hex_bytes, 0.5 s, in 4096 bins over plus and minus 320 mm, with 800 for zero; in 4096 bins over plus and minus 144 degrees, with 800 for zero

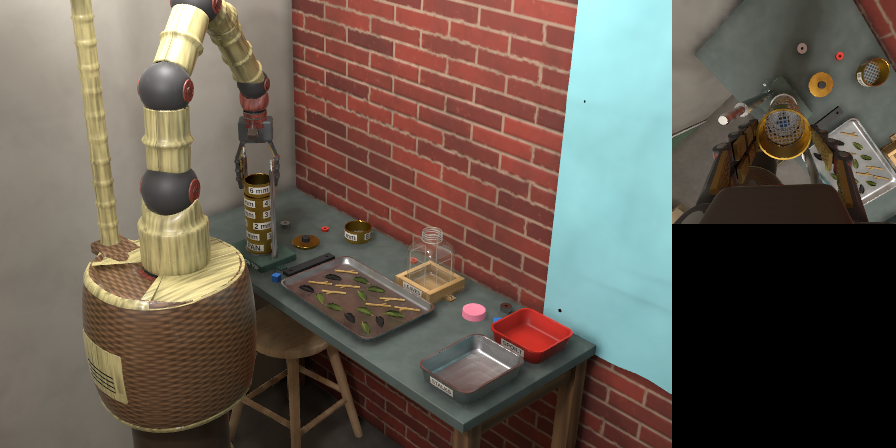R -218 1047 2366, 1 100 0, 100 -1 3, 79. Base. Camera 2046, 0 45 89, 100 0 0

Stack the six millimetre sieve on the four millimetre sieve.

8017FD81F8017FE8004D0800800800
